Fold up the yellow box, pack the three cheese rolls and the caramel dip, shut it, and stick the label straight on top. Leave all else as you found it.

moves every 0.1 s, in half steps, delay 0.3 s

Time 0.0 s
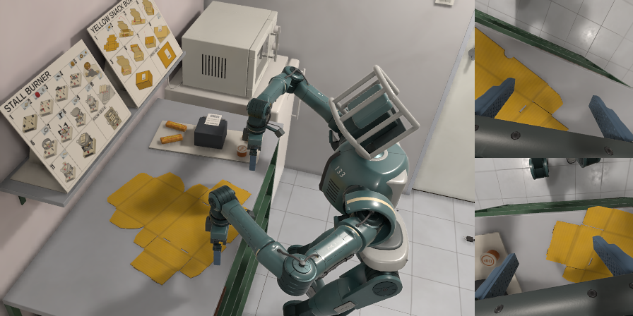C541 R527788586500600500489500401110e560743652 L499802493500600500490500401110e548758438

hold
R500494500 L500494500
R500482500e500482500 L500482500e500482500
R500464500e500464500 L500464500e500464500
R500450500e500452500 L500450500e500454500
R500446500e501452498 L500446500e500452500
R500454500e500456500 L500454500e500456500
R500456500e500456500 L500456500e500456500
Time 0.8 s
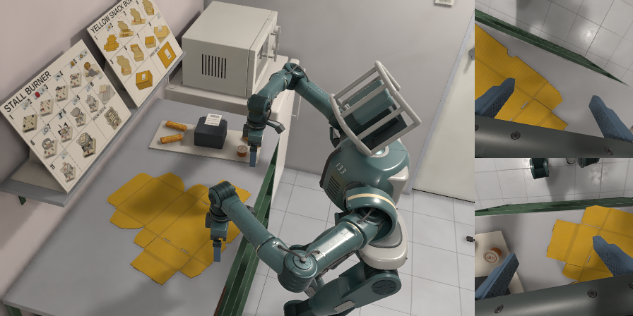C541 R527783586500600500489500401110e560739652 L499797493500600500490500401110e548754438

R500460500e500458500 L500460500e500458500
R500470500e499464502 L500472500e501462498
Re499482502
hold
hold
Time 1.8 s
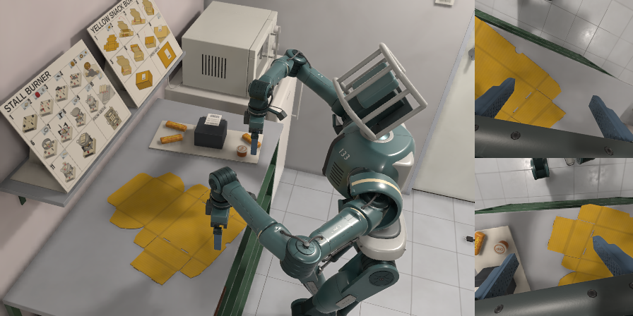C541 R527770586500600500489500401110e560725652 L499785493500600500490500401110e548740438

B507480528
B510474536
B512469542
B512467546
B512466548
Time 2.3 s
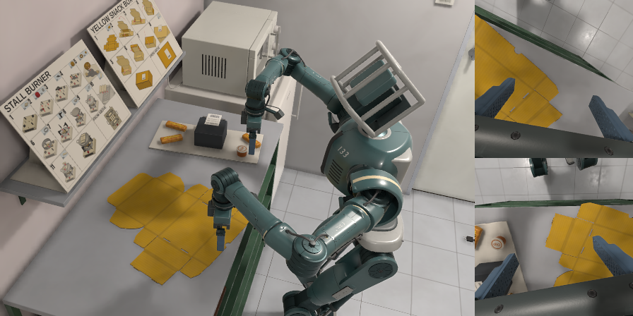C541 R524770586500600501494501400110e555725653 L501784492500600500495500400110e552740439

B512468545
B511471540
B509477533
B506483524
B503491513
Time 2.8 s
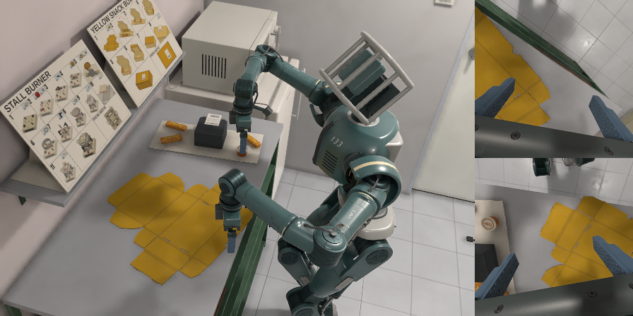C541 R513770587500600500510500401110e534725658 L506784490500600500511500401110e565740446

L501500498
hold
hold
hold
hold
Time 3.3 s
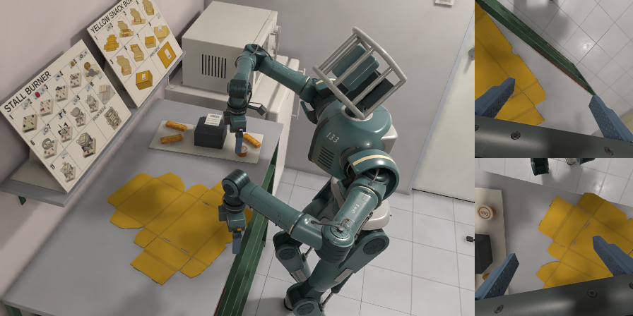C541 R509770586500600500516500401110e523725659 L508784489500600500517500402110e571740450

R485518482494508500488 L498514510500490500486
R471538464485518501474 L498530518500478500473
R460554453481524499500 L495540524500472500500
R457556450478526501468 L495538524500472500469
R457554448478526501500 L498536523502474501500
R457554448478528501472 L498536523502472501474
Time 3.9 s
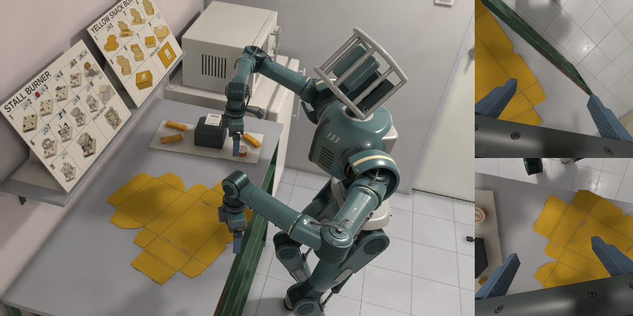C541 R508772584500600498513498401106e522728658 L508786490500600500522500402104e570741450

R457554450478528501500 L498538523500472500500
R455556449478526501476 L495538524500472500478
R455554449480526501500 L495536524500474500500
R455554449480528503479 L495536524502474501481
R455554449478528503500 L498536523502474501500
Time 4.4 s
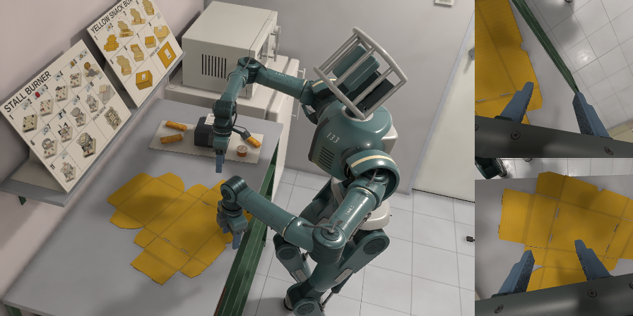C541 R496788570497597478486478404056e519737654 L507797497500600500548500412055e567745452

R455552449478526501480e492536476 L498538523500472500481
R455554449478526501500e493534472 L497540525500472500500e489508507
R453556449478526501483 L497544526500472500481e484512513
R453566449480524501500 L497550525500474500500
R455572447482522502500 L501558526500476500500
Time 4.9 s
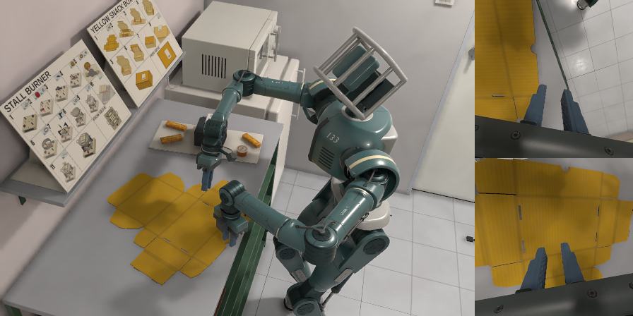C541 R485801558490592463466462414022e516748648 L506806502500600501566500425023e563749454

R465570455489514502500 L504562523502484501500
R478560468 L506558517
R488534485 L504536508
hold
hold
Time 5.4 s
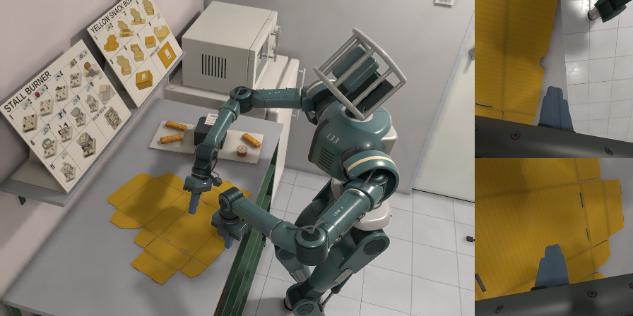C541 R473820543481585451449449431000e515760637 L506821509500600500582500443000e559754458

hold
hold
R499522497 L497514501
R498544495 L497528503
R499552496 L497532503
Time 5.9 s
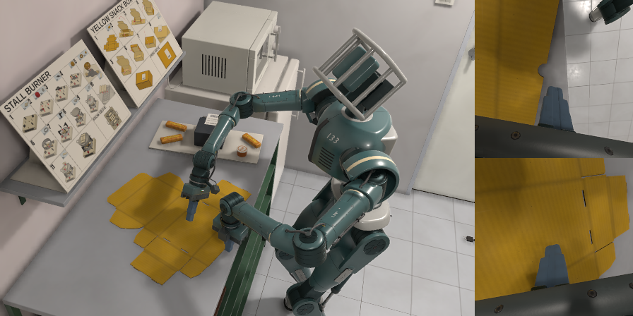C541 R472824541480585451450448431000e515763634 L506826510500600501582501443000e559756458

R501540498 L494526504
R503538497 L486516508
R507540494 L481514512
R510540491 L473514516
R514538490 L470512517
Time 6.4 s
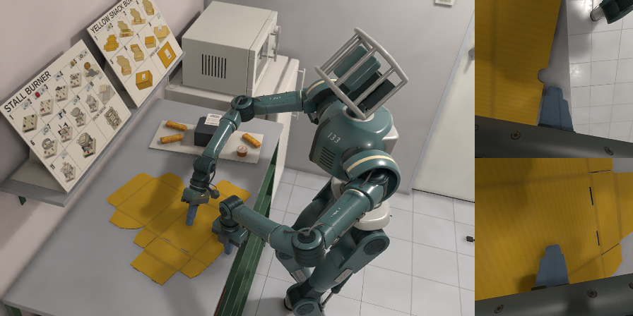C541 R471829541478584450450446432000e516766633 L506830511499600500582500443000e558758460

L476508513
L479502511
L479492511506500507500
L476478513507500509500
L473460516511500510500
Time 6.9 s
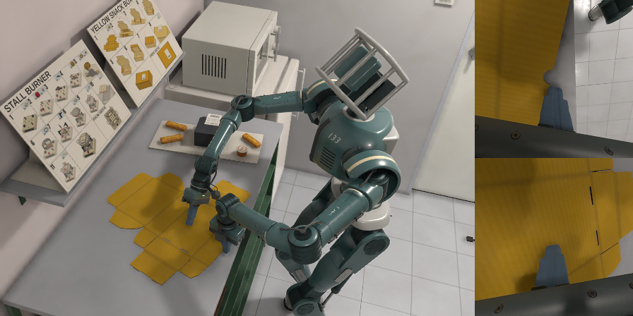C541 R471829541477584451451446432000e516766633 L504830512502600499583498444000e555759462

L465448519515502512500
L455448528523500506500
L441450538530500500500
L430468547534500493500
L425496547532498488500
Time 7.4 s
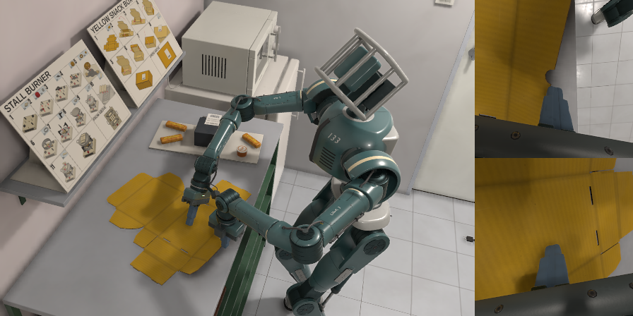C541 R471829541477584451451446432000e516766633 L502823513499600504583503444000e556757461

L430518545526498486500
L436524540519498490500
L445536535510500495500
L456544527
L468544518
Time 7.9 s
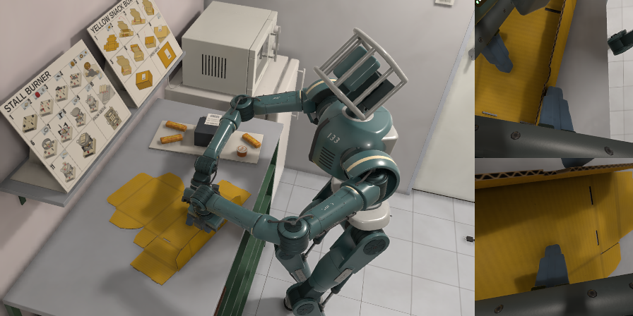C541 R471829541477584450451446432000e516766633 L487817524508596528584509446000e548758470

L473544516
L474544512
L478538509502498505511
L488518498499498508500
L496496482495500509525
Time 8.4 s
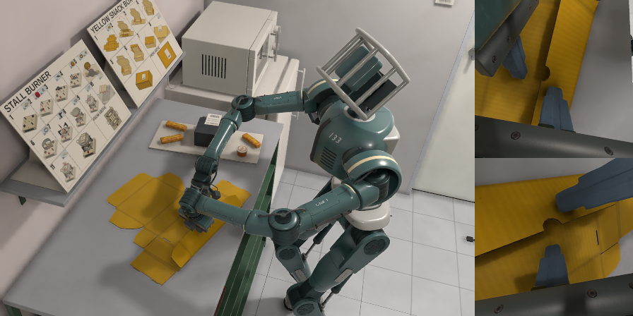C541 R471829541476584451451446432000e516766633 L481822528511595530584508446000e542762481

L494474464491500512500
L491456443490498516524
L501458428487500512500
L509464418484500509518e533462450
L517476406481500506500
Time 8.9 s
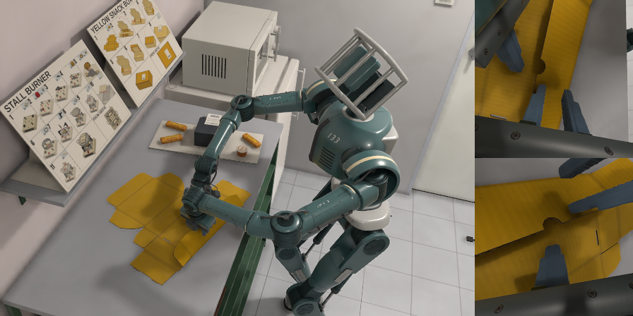C541 R471829541477584450450446432000e516766633 L482819523506597525583509445029e544760477

L526484399478500503516
L533494397476500502500
L533504405478500501505
L524526441485502499500
L513542475
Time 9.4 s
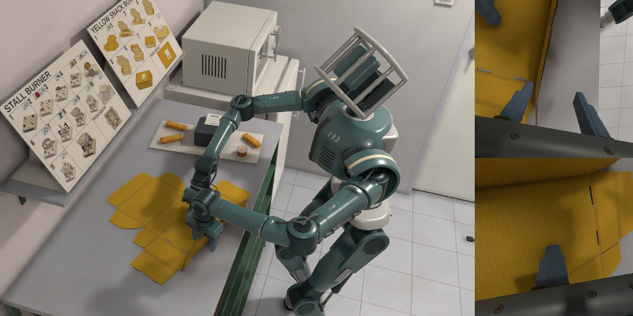C541 R471829541477584450450446432000e516765633 L487811504500599511583506444060e553752464

L504536495
hold
hold
hold
L496504499
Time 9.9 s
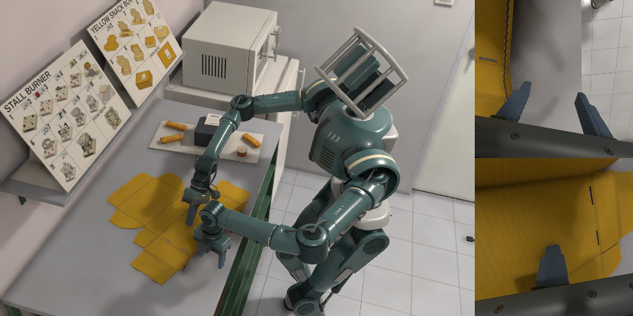C541 R471829541477584450450446432000e516765633 L493816491500600500582500443065e559752458

hold
L494508498
L492508497
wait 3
L480518486
L461530479
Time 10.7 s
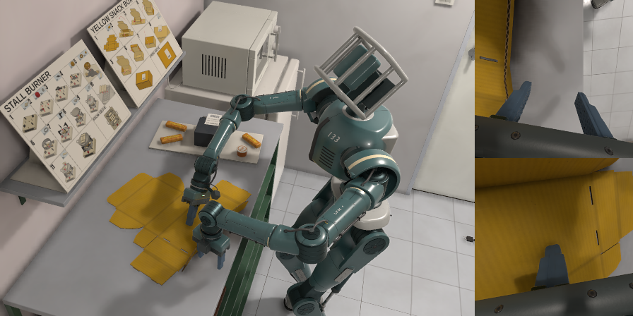C541 R471829541477584451450446432000e516765633 L492817491500600500582500443065e559753458

L442522489
L431502509
L437488532
L450488548
L477492564
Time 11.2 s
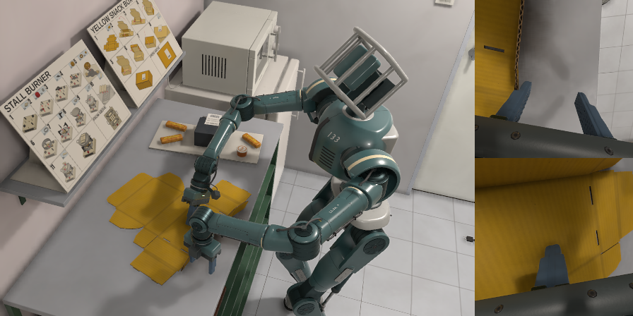C541 R471829541477584451450446432000e516765633 L484820489501600501582500443065e555755462

L499498572499500502488
L522504568
L534510553502500501477
L531512537
L522514521501500498481
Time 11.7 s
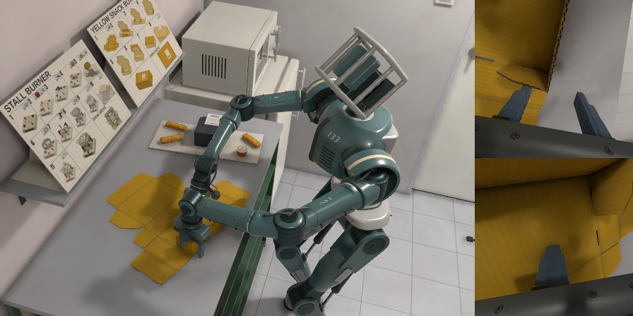C541 R471829541477584451450446432000e516765633 L477818503500600499583500443058e546754474

L508512514
L496512511501500498481
L487510512
L486510510
L492508505
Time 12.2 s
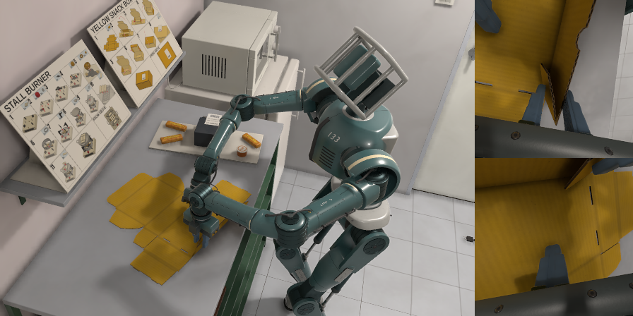C541 R471829541477584451450446432000e516765633 L483819511500600499583500444021e547755472

hold
hold
L496504499500500500494
L496504499500500500494
L497504497501500498495
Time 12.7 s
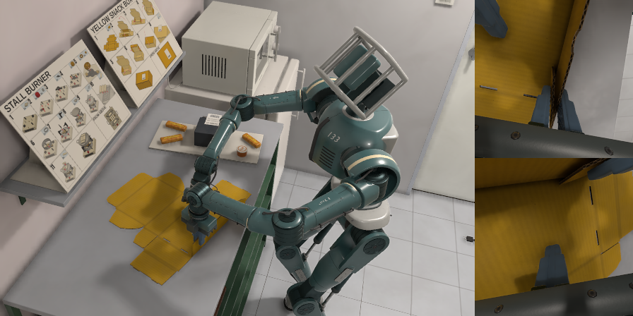C541 R471829541477584451450446432000e516765633 L481820513500600500583500444012e545755475

L499504497501500498495
L499504497501502498495
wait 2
R523514500505490493500
R532486512508480495500 L501504498501500498500
R542454526512472496500 L516504510501488498500
R537420539513468498500 L533504525500476500500e506494489
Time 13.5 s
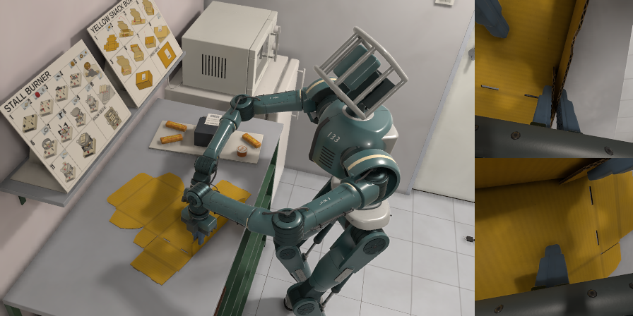C541 R471829541477584451450446432000e516765633 L481820513499600500583501444009e545755475

R540424553515466501500 L546504536501470498500e506494489
R543446563515464501500 L546504536501468498500e505498491
R544468572515464501500 L545504535501468498500e505502493
R544476578515464501500 L546504536501470498500e505500493
R543482580516466502500 L546504536503470499500
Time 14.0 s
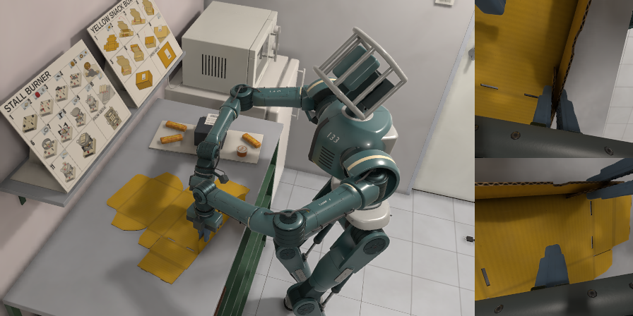C541 R479818547488588455465453419000e515757641 L485820516500600500588500453009e546754473

R543484580516466502500 L546504538503470497500
R547484581516464502500 L546504538503468497500
R551486581515466501500e525478560 L546504536503470497500
R563490578510474502500e532482565 L548504537503470497500
R578498571506482500500e539488568 L548504537503470497500e500502500
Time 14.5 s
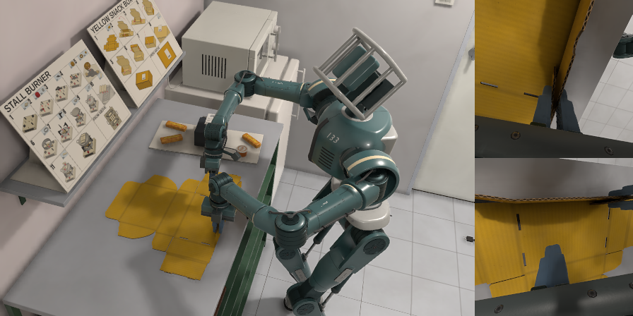C541 R491810568499594466496466406000e519751657 L498820527499600499598501482009e547754471

R588512562504490499500 L546504538503470497500e495506507
R585522548 L541504534503472497500e495508509
R556538527 L528504523503482497500e499510504
R526552512
R492548516
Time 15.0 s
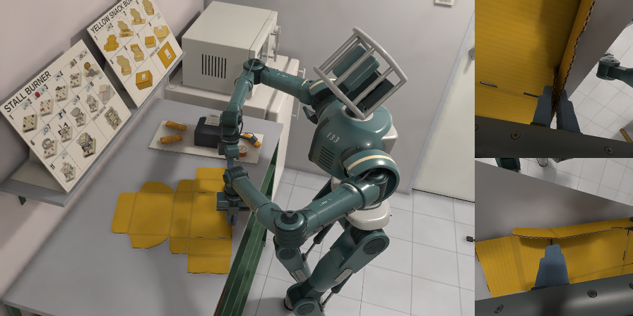C541 R509809587504596474516474405000e528748673 L509820536499600499600501509009e547754472

R468534529
R444516531
R429506519
R424500491
R431500466
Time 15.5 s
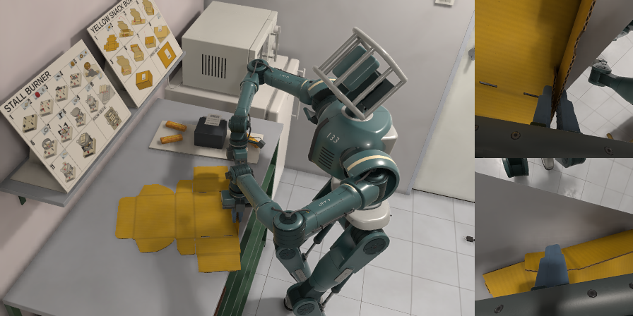C541 R514819594505597474516474405000e532752679 L512820539500600499599500517009e546755473

R451500442
R475500429
R505500427e469498446
R528500436e477494458
R541498453
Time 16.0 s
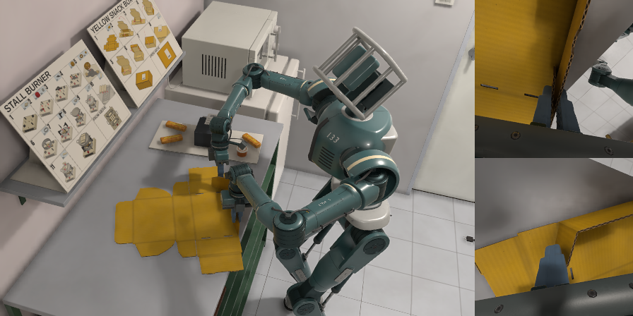C541 R497820590505597474516474405000e526753671 L512820539500600499598501518009e546755473

R543500471
R528500487
hold
hold
hold
